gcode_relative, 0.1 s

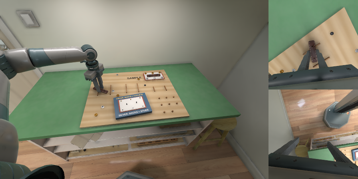R 347 -492 319, 0 0 -100, 0 100 0, 128. L 600 363 33, 0 -1 -100, 99 -13 0, 28. Base. Head 12 44. Camera 134 17 543, 70 15 -70, 22 -98 0

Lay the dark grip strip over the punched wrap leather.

T2 G91 G1 X0.7 Y0.8 Z8.1 A0.0 B0.0 C0.0 S26.2
